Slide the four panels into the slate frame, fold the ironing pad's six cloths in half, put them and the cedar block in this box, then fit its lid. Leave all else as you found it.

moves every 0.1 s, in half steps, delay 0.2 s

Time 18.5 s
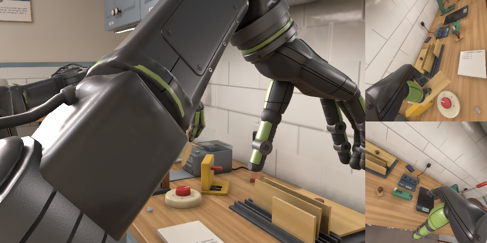C510 R535527349500600500598500521096t515488623i521606624m504606625r487607622l472604602e478522290 L499549488500600500409500542000t516460624i519445626m504447625r488449621l473451609e409517526

L457498523500526500500
L459500523500526500500t501469484i500524488
L459502523500526502500
L459502525500526502500
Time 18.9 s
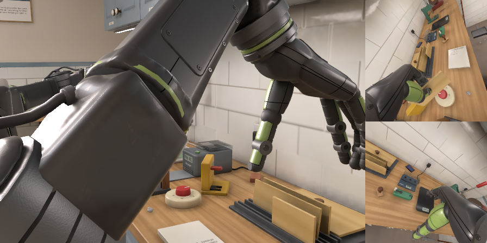C510 R535527349500600500598500521096t515488623i521606624m504606625r487607622l472604602e478522290 L490549493501600500419501559000t516461624i520445626m504447625r488449621l473451609e402520529

L461502522500526500500e475506506
L459502523500528500500e477506506
L459502523500528500500e478504503
Re503502504 L459502523498526502500
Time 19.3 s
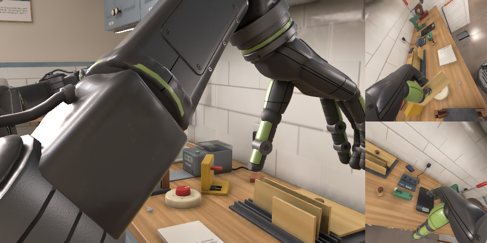C510 R535527349500600500598500521096t515488623i521606624m504606625r487607622l472604602e478521289 L483550497501600500431500573000t516461624i520445626m504447625r488449621l473451609e397521530

L459502523500526502500
L461498522500526500500
L461508522500524502500
L466514518500518500500
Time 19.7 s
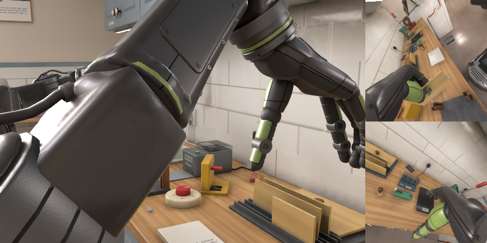C510 R535527349500600500598500521096t515488623i521606624m504606625r487607622l472604602e478522290 L473551503500600500449500586000t516461624i520445626m504447625r488449621l473451609e392522531

L476524512500510500500
L483524509t500470484r500500501l501501499
L489520506
hold
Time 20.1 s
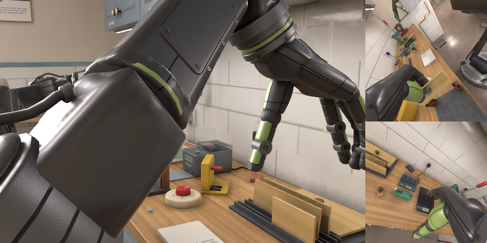C510 R535527349500600500598500521096t515488623i521606624m504606625r487607622l472604602e478522290 L469555505501600500455500589000t515461624i520445626m504447625r488448621l473451609e389524531

L498502498m500507497r500503499
hold
hold
hold
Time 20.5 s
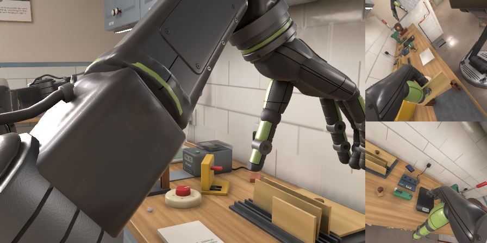C510 R535527349500600500598500521096t515488623i521606624m504606625r487607622l472604602e478522290 L469557506500600500455500589000t515461623i520445626m504447625r487449622l473451609e388525532

hold
L498498500500502500500
L498498500498504500500
L498500500496506501500
L498502500496508501500
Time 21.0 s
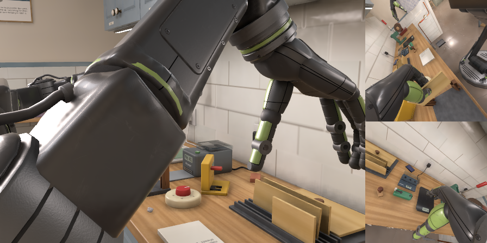C510 R535527349500600500598500521096t515488623i521606624m504606625r487607622l472604602e478522290 L469557506500600499456501590000t515461623i520445626m504447625r487449622l473451609e388525532

L500502500496510499500
L500504500496510499500
L500504500496510501500
L500502500494510501500
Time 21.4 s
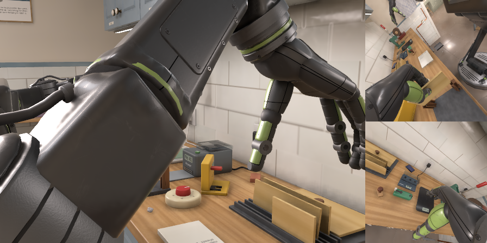C510 R535527349500600500598500521096t515488623i521606624m504606625r487607622l472604602e478522290 L469558506500600496463504593000t515461623i520445626m504447625r487449622l473451609e390526531

L498502500494510501500
L498502500496508501500
L498500498498506500500
L498500498498504498500
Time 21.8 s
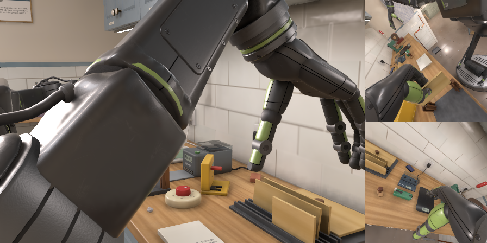C510 R535527349500600500598500521096t515488623i521606624m504606625r487607622l472604602e478522290 L470559505499600492469507595000t515461623i520445626m504447625r487449622l473451609e393527531

hold
L498498500
hold
hold
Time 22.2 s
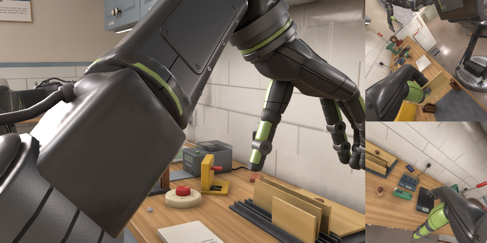C510 R535527349500600500598500521096t515488623i521606624m504606625r487607622l472604602e478522290 L470559505500600491471508595000t515461623i520445626m504447625r487449622l473451609e393527531

L498498500
L498502500
L498508500t500470485i499524488r500503499
L498510500
L498508500
L498508500
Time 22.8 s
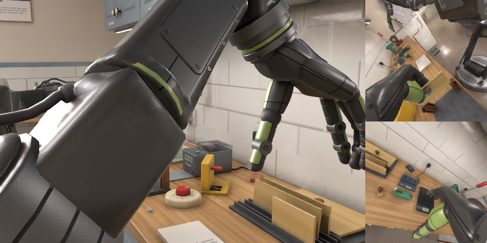C510 R535527349500600500598500521096t515488623i521606624m504606625r487607622l472604602e478522290 L470561505500600491471508595000t515461624i521445626m504447625r487449622l473451609e393528531

L496510501
L496510499
L498510498
L498510500
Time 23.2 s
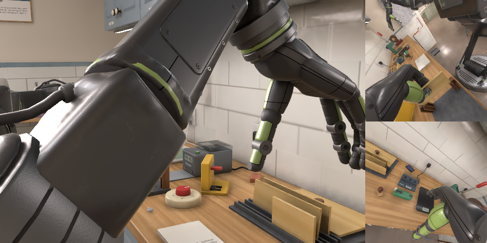C510 R535527349500600500598500521096t515488623i521606624m504606625r487607622l472604602e478522290 L470563505500600491471508595000t515461624i521445626m504447625r487449622l473451609e393529531

L498508500
L498508500
L498510500
L498510500r501504499l500501499
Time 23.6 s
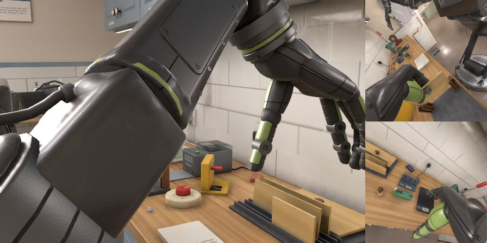C510 R535527349500600500598500521096t515488623i521606624m504606625r487607622l472604602e478522290 L470566506500600491471508595000t515461624i521445626m504447625r487449622l473451609e393530531

L498508498
L496508499
L496510501
L498510500
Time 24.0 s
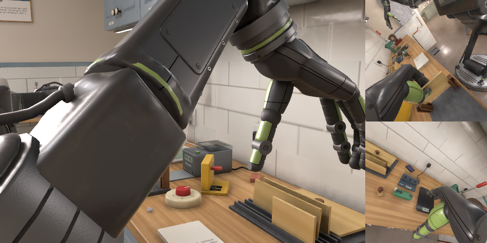C510 R535527349500600500598500521096t515488623i521606624m504606625r487607622l472604602e478522290 L470568505500600491471508595000t515461624i521446626m504447625r487450623l473451608e392531531

L498510498t499470485m501506497r501505498l501500500
L498510498
L498508500
L498508500
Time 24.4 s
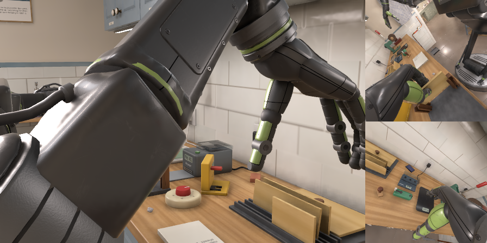C510 R535527349500600500598500521096t515488623i521606624m504606625r487607622l472604602e478522290 L470571505500600491471508595000t515461624i521446626m504447625r487450623l473451608e392532531

L498510500
L496510499
L496510499
L498508500
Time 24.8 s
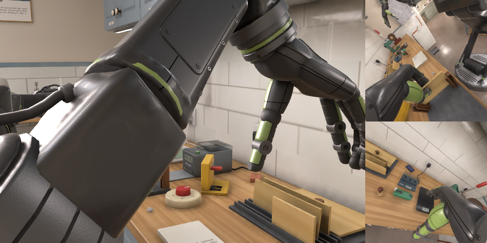C510 R535527349500600500598500521096t515488623i521606624m504606625r487607622l472604602e478522290 L470573505500600491470508595000t515461624i521446626m504447625r487450623l473451608e392532531

L498508500
L498510498
L498510498
L498508500
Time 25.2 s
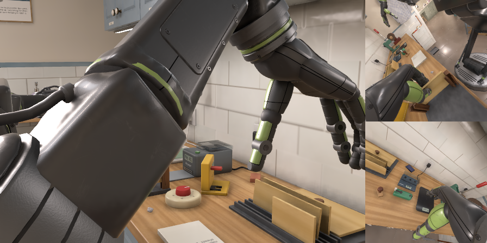C510 R535527349500600500598500521096t515488623i521606624m504606625r487607622l472604602e478522290 L470576505500600491471508595000t515461624i521446626m504447625r487450623l473451608e392533531

L496508501500502500500r501506497
L496510499
L498510498
L498510500
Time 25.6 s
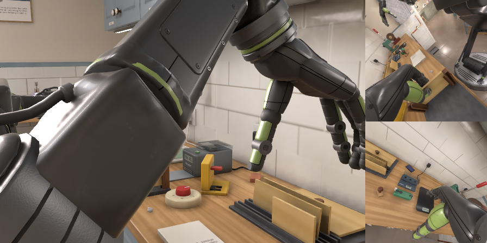C510 R535527349500600500598500521096t515488623i521606624m504606625r487607622l472604602e478522290 L470578505500600491471508595000t515461624i521446626m504447625r487450622l473451608e392534531

L498508500
L498508498
L498508498
L498506500
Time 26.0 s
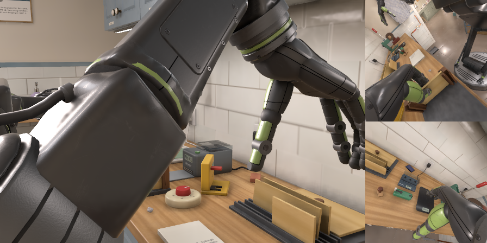C510 R535527349500600500598500521096t515488623i521606624m504606625r487607622l472604602e478522290 L470580505500600491471508595000t515461624i521446626m504447625r487451622l473451608e392535531

hold
hold
hold
L498498500
hold
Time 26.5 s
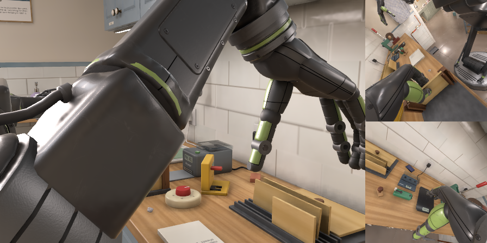C510 R535527349500600500598500521096t515488623i521606624m504606625r487607622l472604602e478522290 L470581505500600491471508595000t515461624i521446626m504447625r487451622l473451608e392535531

hold
hold
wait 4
Lt499479491i498518492m500504498r501505498
Lt499494498i500505498m500501499r500501499
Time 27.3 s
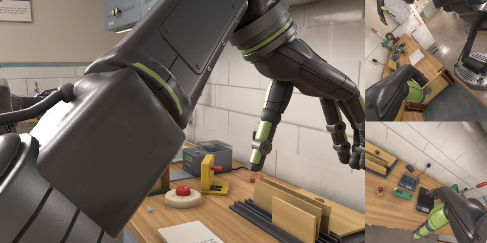C510 R535527349500600500598500521096t515488623i521606624m504606625r487607622l472604602e478522290 L470581505500600491471508595000t515461624i521446626m504447625r487451622l473451608e392535531

Lt500501500i501499500m500499500r500499500l500499500
Lt500503500i501497500m500497500r500496500l500496500
Lt500505500i500494500m500494500r499493500l500494500
Lt500509500i500489499m500490500r500488500l499487501
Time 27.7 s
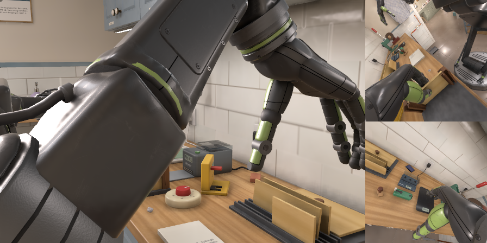C510 R535527349500600500598500521096t515488623i521606624m504606625r487607622l472604602e478522290 L470581505500600491471508595006t515464624i520443626m504445625r487448622l474448608e392535531

Lt500506500i501492499r501492499l499490501
Li500497499r501492500l500492501
Li500501500r501496500l500495500
Ll500496500
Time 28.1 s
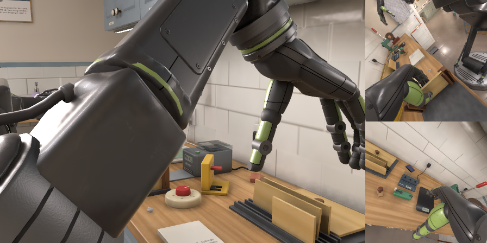C510 R535527349500600500598500521096t515488623i521606624m504606625r487607622l472604602e478522290 L470581505499600491471508595021t515471624i521435625m504436625r487437622l473436609e392535531

hold
hold
L498488500
L498478500
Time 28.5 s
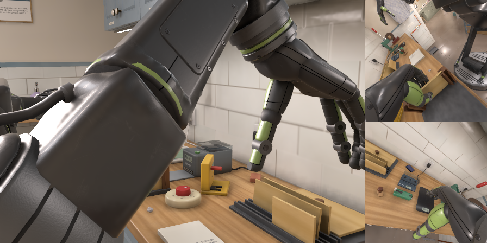C510 R535527349500600500598500521096t515488623i521606624m504606625r487607622l472604602e478522290 L470581505499600491471508595021t515471624i521436625m504436625r488435622l473433609e392535531

L498460498
L500446498502496500500
L507446493504488499500
L514458488504480501500
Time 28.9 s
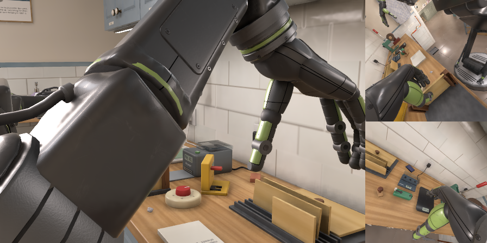C510 R535527349500600500598500521096t515488623i521606624m504606625r487607622l472604602e478522290 L470573505500600492470508595021t515471624i521436625m504436625r488435622l473433609e392533531

L522468484504474501500
L525470482506470499500
L525472482506470499500
L525472482504470501500
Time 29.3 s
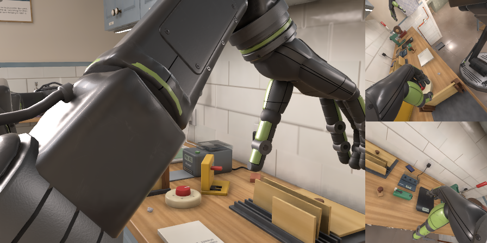C510 R535527349500600500598500521096t515488623i521606624m504606625r487607622l472604602e478522290 L475565502500600496451503587021t515471624i521436625m504436625r488435622l473433609e393530531

L527474479504468501500e512480500
L529478477506468499500e512478498
L538484470504470499500t500495499i500502499m500501500e522486497
L546492460500470498500t500500501i500499500m500499500l500501500e537486492
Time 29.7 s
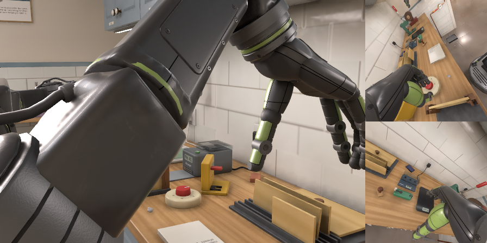C510 R535527349500600500598500521096t515488623i521606624m504606625r487607622l472604602e478522290 L482560497500600500431500573020t515471624i521436625m504436625r488435622l473433609e395526531

Re502500502 L554494455500468498500t500495499i500502500m500501500e541488491
L554494455500468498500t500501501i500500501r500501500e547490489
L553494453499470496500t500495499i500501500e548488486
L551500453499470496500t500502500m500499500e548488484
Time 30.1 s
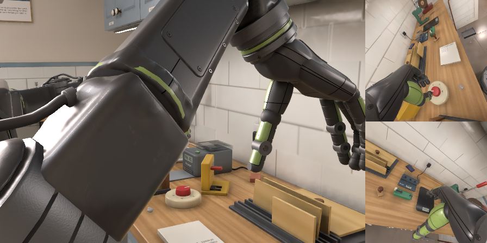C510 R535527349500600500598500521096t515488623i521606624m504606625r487607622l472604602e478522290 L494559487500600500416500555017t515468624i521437625m504437625r488436622l473434609e404523529

L553494453499468496500m500500501
L552494455500468498500t500501500
L552496455500468498500t501495499i500502499m500501499
L554496455500468498500t500501500i500499500m500501499r500501500l500501500
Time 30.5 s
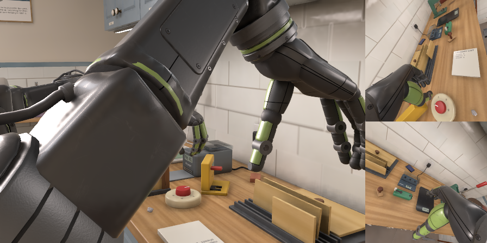C510 R535527349500600500598500521096t515488623i521606624m504606625r487607622l472604602e478522290 L505558478501600500407501537017t515469624i521437625m504436626r488436622l473434609e415520524

L554494455500468498500t500497499i500501500m500502499
L551494453499468496500t500502501i500500501m500501501
L552494455499468496500t500495499i500502500m500501500e561482452
L554496455500470498500t500503501i500499500m500499500r500501500l500501500e560478446
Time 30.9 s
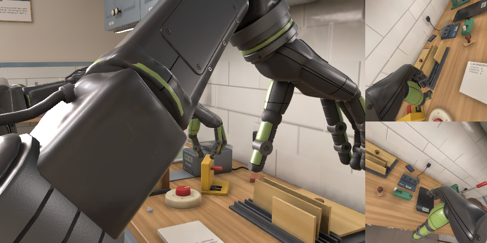C510 R535527349500600500598500521096t515488623i521606624m504606625r487607622l472604602e478522290 L519558467503600500401503510014t515467624i521438625m504438625r488437622l473435609e429517516

L554496455500470498500t500502501i500500501m500500501
L552494455501468496500t500503501i500499500m500499500
L551496453501468496500t500496499i500503499m500502499
L554496455500470498500t500499500i500501500m500501500
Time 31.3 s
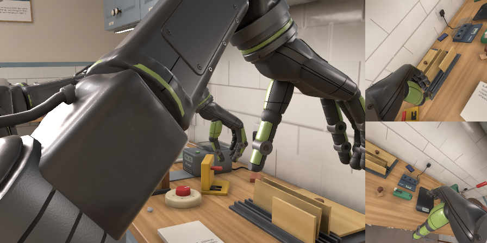C510 R535527349500600500598500521096t515488623i521606624m504606625r487607622l472604602e478522290 L531557457504600501401504487015t515468624i521438625m504438625r488438622l473436609e442514503

L558504454500474498500
L559514450500478498500
L563520449502480498500
L563522449502480498500
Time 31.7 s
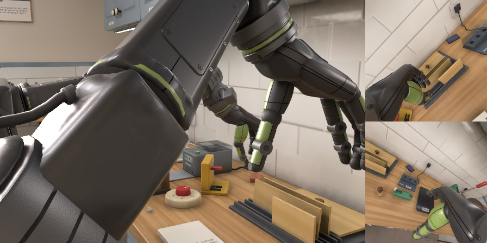C510 R535527349500600500598500521096t515488623i521606624m504606625r487607622l472604602e478522290 L543559447504600501405504470014t515467624i521439626m504439625r488438622l473436609e454514485

L558520454502482498500
L550516460501486496500
L536522470499490496500
L514524486500494498500
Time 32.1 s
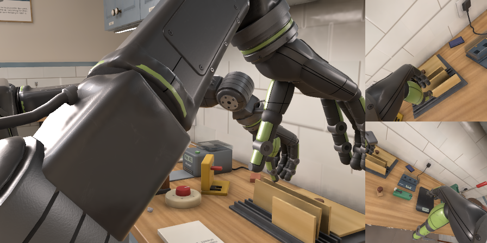C510 R535527349500600500598500521096t515488623i521606624m504606625r487607622l472604602e478522290 L557564436505600502410505457014t515467624i521439626m504439625r488438622l473436609e461519460

L500514500
hold
hold
L496498501
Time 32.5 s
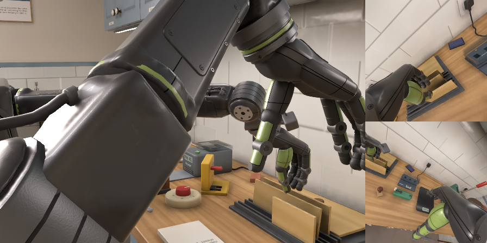C510 R535527349500600500598500521096t515488623i521606624m504606625r487607622l472604602e478522290 L558567435505600502411506455014t515467624i521439626m504439625r488438622l473436609e462522453

hold
hold
hold
hold
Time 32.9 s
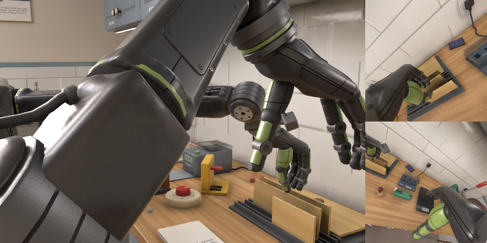C510 R535527349500600500598500521096t515488623i521606624m504606625r487607622l472604602e478522290 L559567435505600502411506455014t515467624i521439626m504439625r488438622l473436609e462522453

L492498503
hold
hold
hold
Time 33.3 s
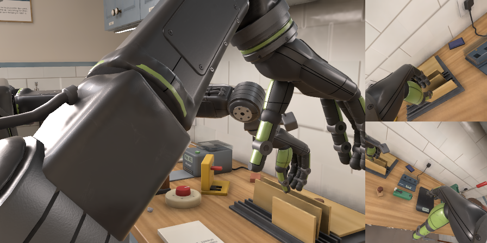C510 R535527349500600500598500521096t515488623i521606624m504606625r487607622l472604602e478522290 L558567435505600502411506455014t515467624i521439626m504439625r488438622l473436609e462522454

L494500501
L494504501498500498500
L496508501
L496510501496500499500
L496514499495500497500
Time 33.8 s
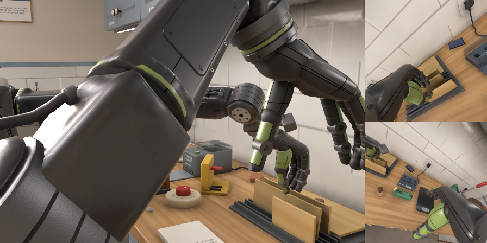C510 R535527349500600500598500521096t515488623i521606624m504606625r487607622l472604602e478522290 L558568435506600501411506455014t515467624i521439626m504439625r488438622l473436609e462522455

L496518501493500495500
L496516501
L496512501496500499500
L498508500496502499500
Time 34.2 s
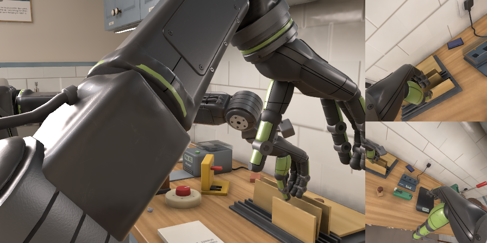C510 R535527349500600500598500521096t515488623i521606624m504606625r487607622l472604602e478522290 L559572435508600498411506454014t515467624i521439626m504439625r488438622l473436609e462525458

L496506501
L496502501500500498500
hold
hold
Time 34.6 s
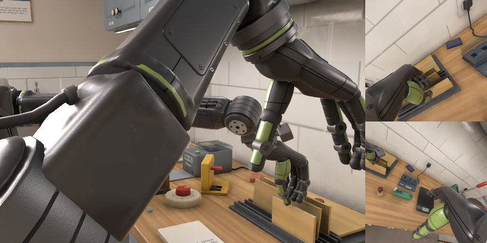C510 R535527349500600500598500521096t515488623i521606624m504606625r487607622l472604602e478522290 L559574434509600496411506455014t515467624i521439626m504439625r488438622l473436609e462526459

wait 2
L494498501
L494502501
L496504503
L496506503
L496508501
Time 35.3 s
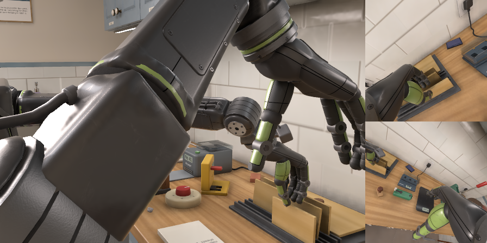C510 R535527349500600500598500521096t515488623i521606624m504606625r487607622l472604602e478522290 L559575434509600496411506455014t515467624i521439626m504439625r488438622l473436609e462526459

L496508501
L496508501
L496508501
L496510501
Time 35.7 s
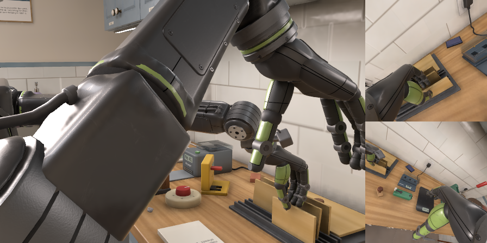C510 R535527349500600500598500521096t515488623i521606624m504606625r487607622l472604602e478522290 L559577434509600496411506455014t515467624i521439626m504439625r488438622l473436609e462528459

L494510501
L494510501
L496508503
L496506503
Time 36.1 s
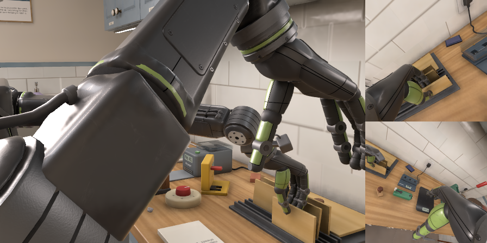C510 R535527349500600500598500521096t515488623i521606624m504606625r487607622l472604602e478522290 L559580434509600496411506455014t515467624i521439626m504439625r488438622l473436609e462529459

L496504501
L496502501
hold
hold
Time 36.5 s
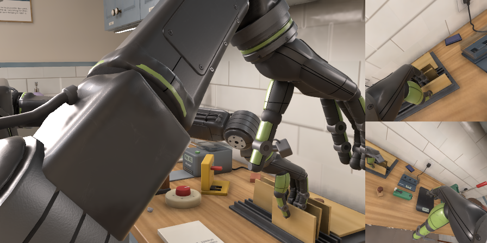C510 R535527349500600500598500521096t515488623i521606624m504606625r487607622l472604602e478522290 L559582434509600496411506455014t515467624i521439626m504439625r488438622l473436609e462530459

hold
Lt500495500i500506500m500505500r500505500l500505500
hold
Lt500495500i500507500m500506500r500505500l500505500
Lt500496500i500507500m500506500r500505500l500505500
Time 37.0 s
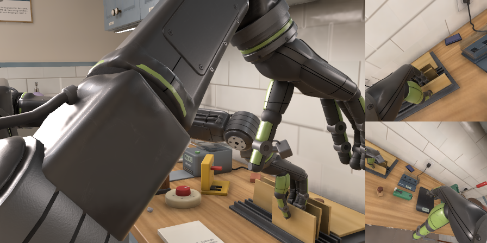C510 R535527349500600500598500521096t515488623i521606624m504606625r487607622l472604602e478522290 L559582434509600496411506455005t515463624i521444626m504443626r488442622l473440609e462530459

Lt500501500i500502499m500506500r500505500l500505500
Lt501487495i499508497m500503498r500507500l500507500
Lt503472488i499513494m501504496
Lt505463481i499517492m501506495r501506497
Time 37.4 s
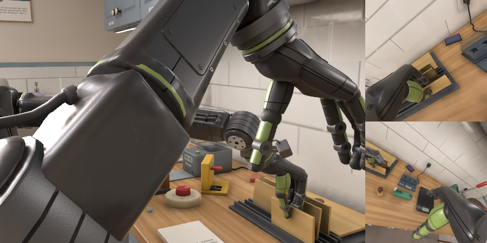C510 R535527349500600500598500521096t515488623i521606624m504606625r487607622l472604602e478522290 L559582434509600496411506455002t515464625i521447626m504447626r487447622l472446609e462530459

Lt505465482r501508496l501503499
L494498501498498500500i500517492m500507497
Lr501507497
hold
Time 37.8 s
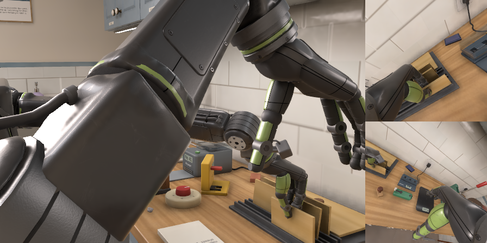C510 R535527349500600500598500521096t515488623i521606624m504606625r487607622l472604602e478522290 L559582434509600496411506455000t515462624i517448625m504447624r486448623l472448610e462530459

Lr502508497
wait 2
L496486503
L496474503
L494456503
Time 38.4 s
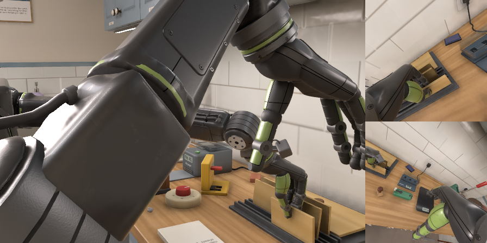C510 R535527349500600500598500521096t515488623i521606624m504606625r487607622l472604602e478522290 L559581434508600495411505455000t515462624i519448625m504447625r487448623l472448610e462530459

L489444508502496498500
L475438522t503467483i501520491
L461438537500496500500t501469484i501523490
L453438546
